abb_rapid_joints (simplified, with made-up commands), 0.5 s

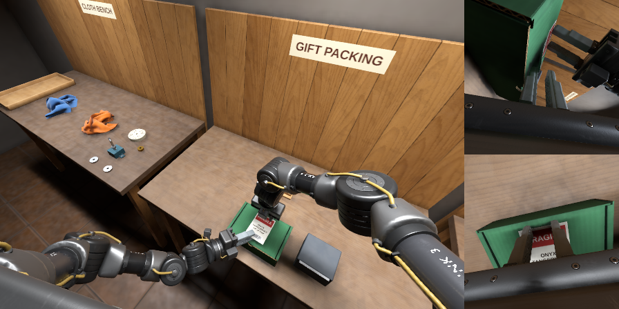R joints 69 -9 -111 51 -62 -15 -10, 555 -4 79, 16 -5 -99, -31 -95 0, 30. L joints 24 29 -90 84 31 4 -44, 460 41 82, 65 -74 -21, 22 -8 97, 13. Torso joints 943. Base. Head 15 45. Camera 128 21 821, 68 18 -71, 26 -97 0
T_ROB_R: MoveAbsJ [69.2,-8.8,-111.0,50.8,-61.8,-14.9,-10.1], v10, fine, tool0;
T_ROB_R: g_MoveTo 29.5;
T_ROB_L: MoveAbsJ [24.0,29.3,-90.4,83.6,30.8,3.6,-43.7], v10, fine, tool0;
T_ROB_L: g_MoveTo 13.2;
Set_torso [942.6];
Set_base [0.0,0.0,0.0];
Set_head [14.9,45.0];

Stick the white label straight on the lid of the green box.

T_ROB_R: MoveAbsJ [69.0,-8.9,-111.1,50.4,-61.5,-14.7,-10.5], v10, fine, tool0;
T_ROB_R: g_MoveTo 29.3;
T_ROB_L: MoveAbsJ [21.7,33.7,-92.4,89.2,31.7,1.1,-44.3], v100, fine, tool0;
T_ROB_L: g_MoveTo 10.3;
Set_torso [941.7];
Set_base [-0.1,0.0,0.0];
Set_head [14.9,45.2];
